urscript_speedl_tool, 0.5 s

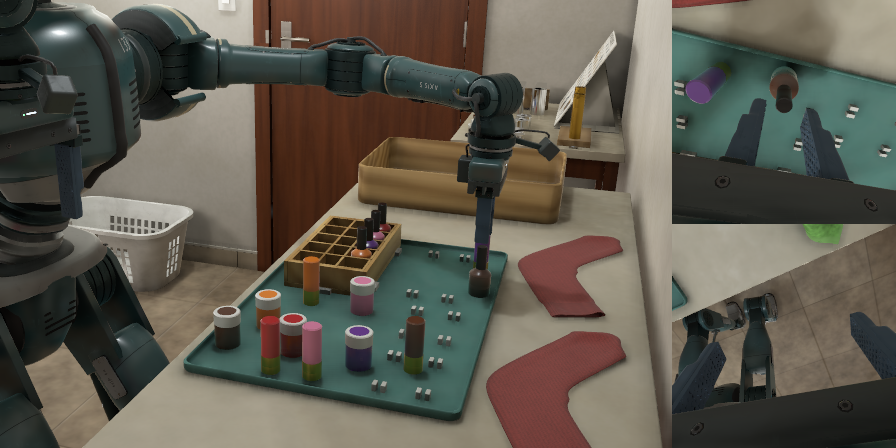R -289 251 695, 0 100 0, -46 0 -89, 110. L 234 409 1133, 0 100 0, -30 0 -96, 32. Base. Camera 520, 1 33 94, 100 -2 0

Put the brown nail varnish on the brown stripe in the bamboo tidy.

speedl(in_tool([0.000, 0.000, 0.000, 0.00, 0.00, 0.00]), a=5) # right
rq_move(0) # right
speedl(in_tool([0.000, 0.000, 0.064, 0.00, 0.00, 0.00]), a=5) # left
rq_move(232) # left
set_base([0.000, 0.000, 0.000])
